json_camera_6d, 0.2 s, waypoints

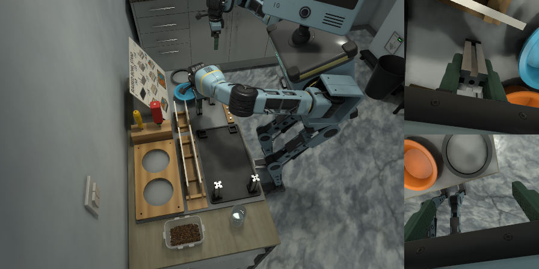R 66 -505 1359, 1 59 81, -11 -80 59, 110. L -17 -156 1291, 2 59 81, -30 -77 57, 28. Base. Camera 1858, -2 -59 -81
{"right": {"position": [0.066, -0.505, 1.359], "rotation": [-0.994, 0.098, -0.057, -0.112, -0.800, 0.589], "gripper": 0.110}, "left": {"position": [-0.017, -0.156, 1.291], "rotation": [-0.954, 0.251, -0.162, -0.298, -0.768, 0.567], "gripper": 0.028}, "base": [0.000, 0.000, 0.000]}

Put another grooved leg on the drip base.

{"right": {"position": [0.066, -0.505, 1.359], "rotation": [-0.994, 0.098, -0.057, -0.112, -0.800, 0.589], "gripper": 0.110}, "left": {"position": [-0.017, -0.165, 1.274], "rotation": [-0.954, 0.251, -0.163, -0.298, -0.768, 0.566], "gripper": 0.000}, "base": [0.000, 0.000, 0.000]}
